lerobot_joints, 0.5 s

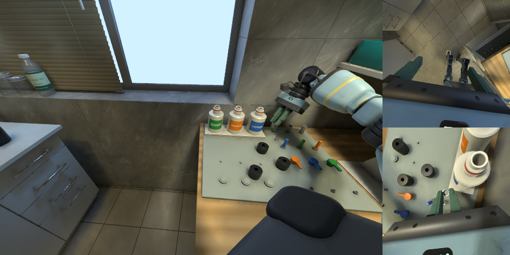R joints 112 83 -72 57 -68 102 80, 428 -647 115, 10 46 -88, 98 -22 0, 16. L joints 15 136 53 113 141 -94 53, 362 236 351, 0 0 -100, 0 -100 0, 110. Torso joints 340. Base. Head -33 36. Camera 209 -47 456, 68 -44 -59, -54 -84 0
{"right_j1.pos": 111.9, "right_j2.pos": 82.8, "right_j3.pos": -72.4, "right_j4.pos": 56.6, "right_j5.pos": -67.5, "right_j6.pos": 101.7, "right_j7.pos": 80.5, "right_grip.pos": 14, "left_j1.pos": 15.3, "left_j2.pos": 135.6, "left_j3.pos": 53.2, "left_j4.pos": 112.6, "left_j5.pos": 141.0, "left_j6.pos": -94.4, "left_j7.pos": 53.1, "left_grip.pos": 100, "t1.pos": 340.4, "forward.pos": 0.0, "left.pos": 0.0, "turn_left.pos": 0.0, "pan.pos": -32.9, "tilt.pos": 36.5}

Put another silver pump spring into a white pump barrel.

{"right_j1.pos": 135.0, "right_j2.pos": 78.6, "right_j3.pos": -98.2, "right_j4.pos": 60.4, "right_j5.pos": -69.3, "right_j6.pos": 114.9, "right_j7.pos": 49.7, "right_grip.pos": 12, "left_j1.pos": 15.3, "left_j2.pos": 135.6, "left_j3.pos": 53.3, "left_j4.pos": 112.5, "left_j5.pos": 141.0, "left_j6.pos": -94.5, "left_j7.pos": 53.2, "left_grip.pos": 100, "t1.pos": 340.2, "forward.pos": -0.3, "left.pos": 0.0, "turn_left.pos": 0.0, "pan.pos": -32.9, "tilt.pos": 36.5}
